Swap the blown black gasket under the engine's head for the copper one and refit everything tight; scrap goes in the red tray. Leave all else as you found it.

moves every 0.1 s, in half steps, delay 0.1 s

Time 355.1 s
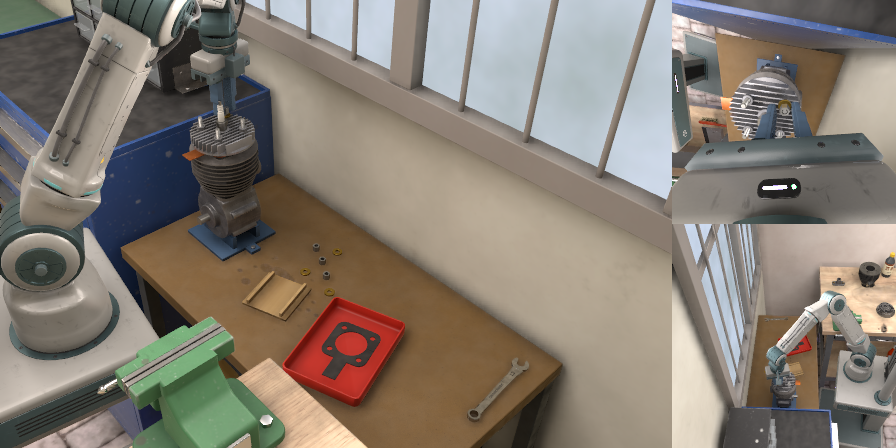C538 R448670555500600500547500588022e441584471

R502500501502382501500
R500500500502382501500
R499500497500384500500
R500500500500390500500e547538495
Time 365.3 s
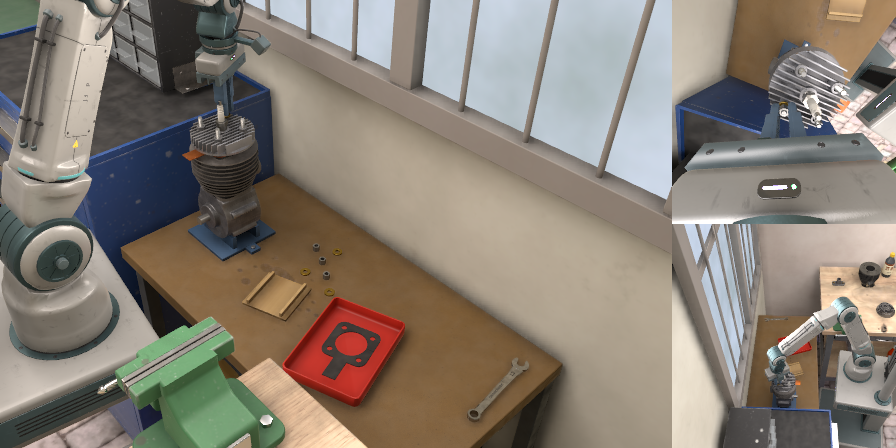C538 R448670555501600500458501409012e420577478

R500502500499618502500
R499502502499610502510
R499502502499572502500
hold
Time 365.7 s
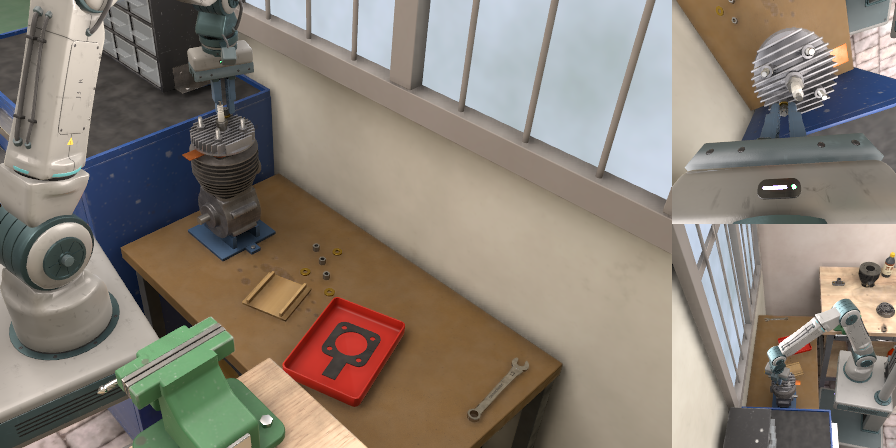C538 R448670555500600500405500468021e417577480

hold
R501500498500492500500
R500500500500454500500
R500500500501412498500e518502492
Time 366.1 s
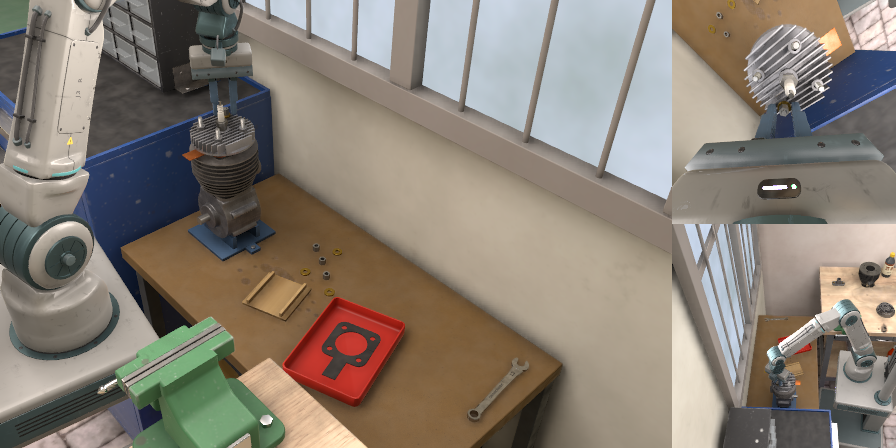C538 R448671555500600500402500479022e416577480

R500500500501388498500
R501500498500384500500
R500500500500382500500
R500500500500382500500
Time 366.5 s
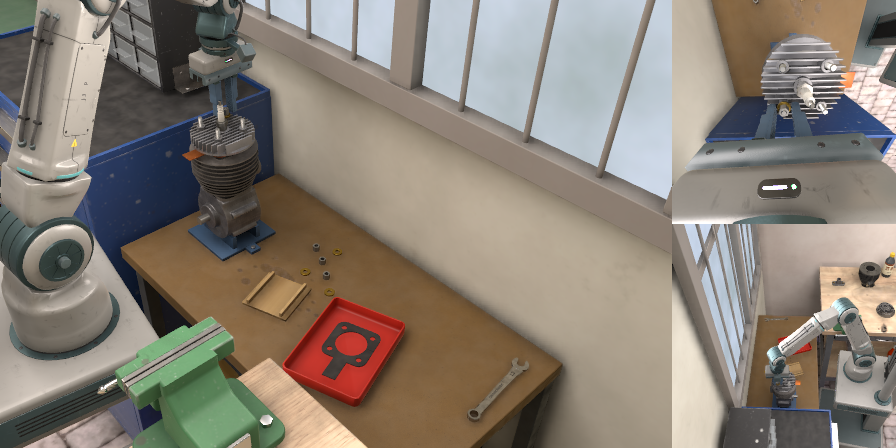C538 R448671555500600500438500421022e420577479

R500500500502382501500
R500498500502382501500
R500498500500384500500
R500500500501384498500
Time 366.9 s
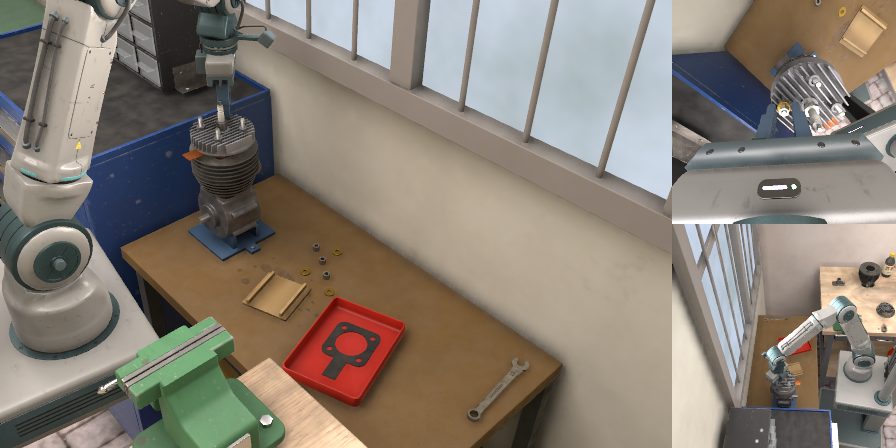C538 R448671555500600500517500401022e423578477

R500502500501382498500e525506490
R501500498500382500500
R501500498500384500500
R500500500500384500500
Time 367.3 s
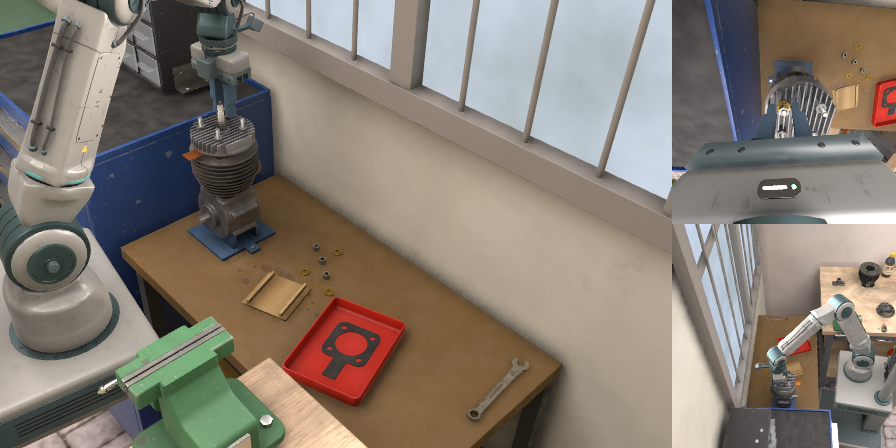C538 R448671555501600500578500437022e428579476

R498500499500382500500
R500498500500382500500e535512488
R500500500502382501500
R502500501502384501500
